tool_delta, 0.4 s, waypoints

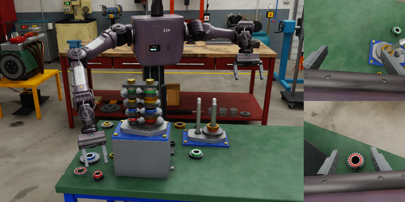R -235 646 1007, 26 68 -68, -94 0 -35, 65. L 466 419 1386, -2 74 -67, -100 0 3, 110. Base. Camera 719, -1 36 93, 100 2 0

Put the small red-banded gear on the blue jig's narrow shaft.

R467499530500500500500 L500500501500500500500 B500500500
